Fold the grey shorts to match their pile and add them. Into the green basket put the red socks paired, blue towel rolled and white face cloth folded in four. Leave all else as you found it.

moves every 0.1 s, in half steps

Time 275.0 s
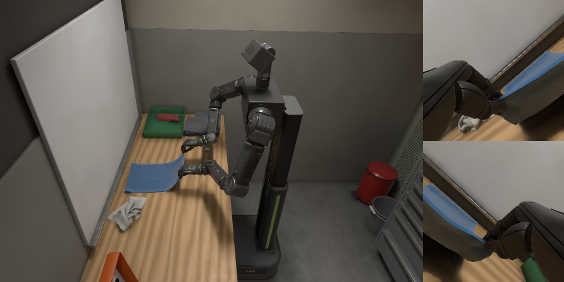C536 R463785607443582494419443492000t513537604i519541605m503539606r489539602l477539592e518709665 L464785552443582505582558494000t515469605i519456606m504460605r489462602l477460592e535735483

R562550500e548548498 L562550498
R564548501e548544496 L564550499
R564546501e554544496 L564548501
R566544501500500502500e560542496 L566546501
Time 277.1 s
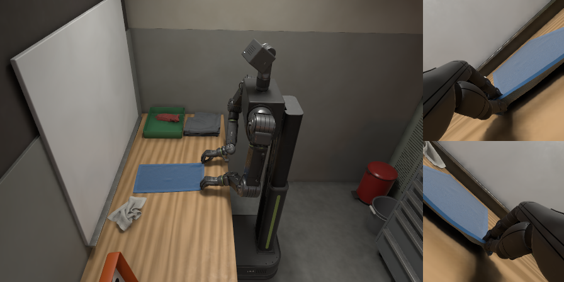C536 R493805608442581494419442492000t513537604i519541605m503539606r489539602l477539592e546728662 L494805552443582505582558494000t515468605i519456606m504460605r489462602l477460592e551741487

hold
R500498498500500494500 L500496500500498496500
R498496498500498488500 L500494500500498490500
R494492500501498480500 L498492500501498480500
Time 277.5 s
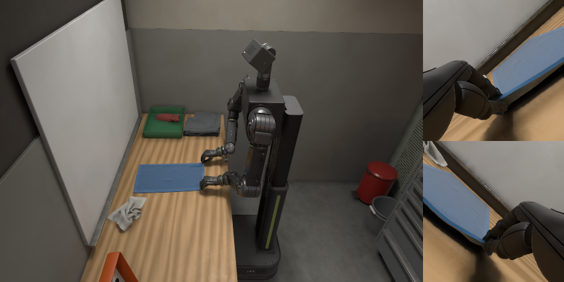C536 R493805608446584494417446491000t513537604i519541605m503539606r489539602l477539592e546727663 L494805552445584504583555495000t515468605i519456606m504460605r489462602l477460592e551741487

R492490500501498474500 L498490498501498474500
R490490500501498470500 L498490498501496470500
R490490498501496470500 L498490498501496470500
R490490500501496470500 L498490500501496470500
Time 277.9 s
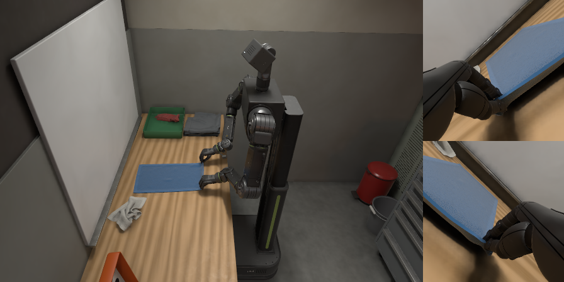C536 R492804608461592494409460490000t513537604i519541605m503539606r489539602l477539592e544723667 L493804552460592504592540497000t515469605i519456606m504460605r489462602l477460592e551740484

R490490500501496470500 L496488500501498470500
R488490500501496468500 L496490500501498470500
R488490498501496468500 L496490498501498470500
R488490498501496468500 L496492498501498468500e474492493
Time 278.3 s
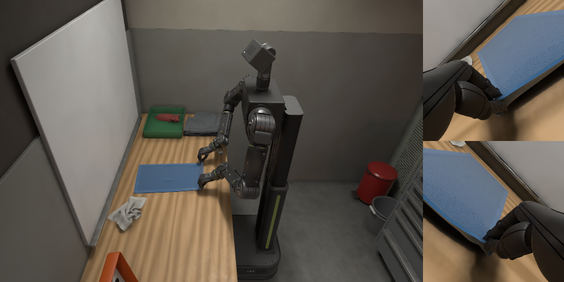C536 R490803608478597494403478488000t513537604i519542605m503540606r489539602l477539592e540719670 L493803552477597504597523499000t515469605i519456606m504460605r489462602l477460592e549739482

R488492498501498468500 L494492498501498468500e472490493
R488492498501498468500 L494492498501498468500e470490495
R486492497501498468500 L492492498501498468500e470492497
R486492499501500468500 L490490498501500468500e468492497
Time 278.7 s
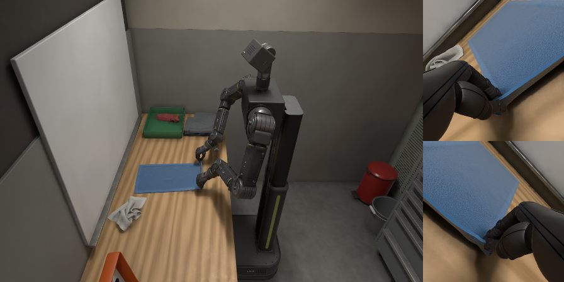C536 R488802607497600495401496487000t513537604i519542605m503540606r489539602l477539592e535715671 L492802552496600505600504500000t515469605i519457606m504460605r489462602l477460592e544737481

R486492499501500468500 L488490498501500468500e466490499
R486490499501500468500 L486492497503500470500e464490501
R486492497501500468500 L484492497503500470500
R484492497501500468500 L482494497503500468500
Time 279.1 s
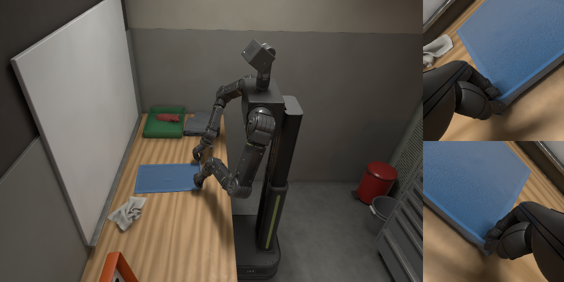C536 R486801607515599495402515487000t513537604i519542605m503540606r489539602l477539592e528711670 L490800552513599506599486500000t515469605i519457606m504461605r489462602l477460592e539736481

R484494497503500468500e449474484 L482492497501500468500
R484494497503500468500 L480494499501500468500
R482494497503500468500 L480496499501500468500
R482496497501500468500 L480496499503500468500
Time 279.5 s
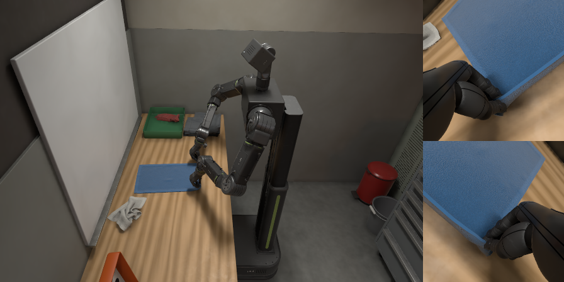C536 R484800607533594497406533487000t513538604i519542605m503540606r489539602l477539592e520707667 L487800552532594507595468500000t515469605i519457606m504461605r489462602l477460592e532734483

R482498499501500468500 L480498497503500470500
R480500497501500468500 L480500497501500470500
R480504497503500468500 L480504497501500470500
R478506497503500470500 L476506497501500468500
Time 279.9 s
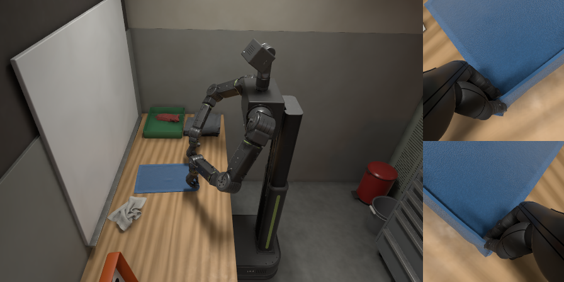C536 R481800607550587498414549488000t513538603i519542605m503540606r489539602l477539592e513705663 L484800551548587508587452499000t515469605i519457606m504461605r489462602l477460592e527732486

R476510497503500470500 L476510497503500468500e453484528
R476514497501500470500 L474514497503500468500e445478532
R474516497501500468500 L476516497503500470500e441472532
R476516497501500470500 L476516497501500472500e446474540
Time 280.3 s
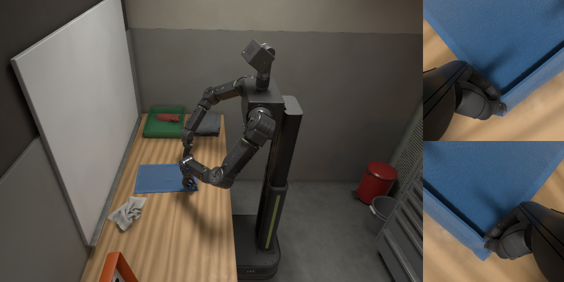C536 R477802607565576499424564488000t513538603i519542606m503540606r489539602l477539592e507707655 L480802551564576510577436498000t515469605i519457606m504461604r489462602l477460592e519729491

R478516497503500474500 L476516497501500474500e456478544
R484514497503500480500 L480514497501500478500
R488510498501500484500 L486510497501500484500
R494504498 L492504500
